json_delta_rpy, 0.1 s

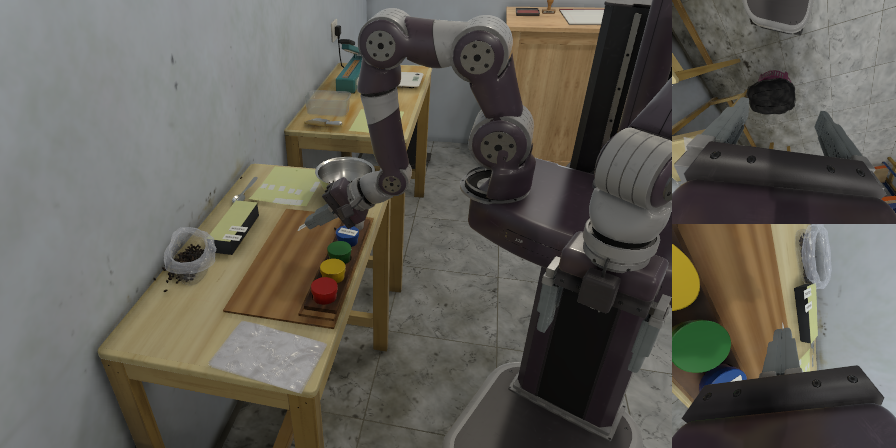R 205 -539 96, 36 -73 -58, 26 -52 82, 0. L 404 90 280, 0 0 -100, 0 100 0, 94. Base. Camera 934 162 755, -63 -55 -55, -63 77 -4

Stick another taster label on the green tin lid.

{"right": {"position": {"x": -3.3, "y": 20.9, "z": 1.1}, "rotation": {"roll": 1.2, "pitch": 0.5, "yaw": 0.2}}}
